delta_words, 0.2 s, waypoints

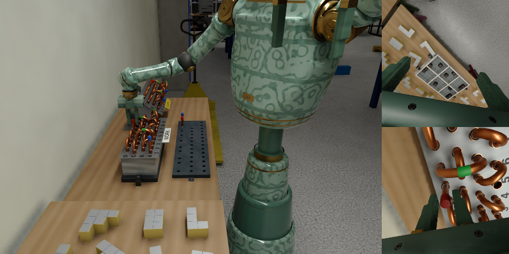R -281 555 1237, -1 100 0, 100 1 -1, 24. L 192 91 507, 0 100 0, 54 0 -84, 110. Base. Camera 727, -1 43 90, 100 2 0

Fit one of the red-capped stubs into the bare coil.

R up 1 near 1 L right 1 tipaway 0 B500500500
